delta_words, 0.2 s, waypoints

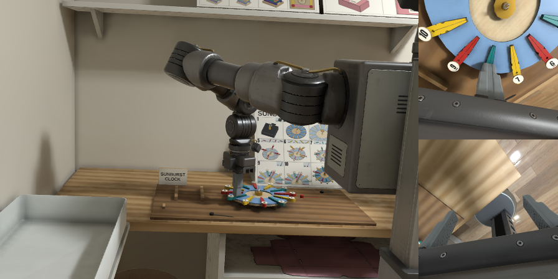R 730 230 1410, 0 100 0, 89 0 -45, 110. L 108 435 1441, 0 100 0, 54 0 -84, 0. Camera 488, 1 19 98, 100 -5 0

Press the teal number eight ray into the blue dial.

R up 1 L up 2 tipaway 0 open 23
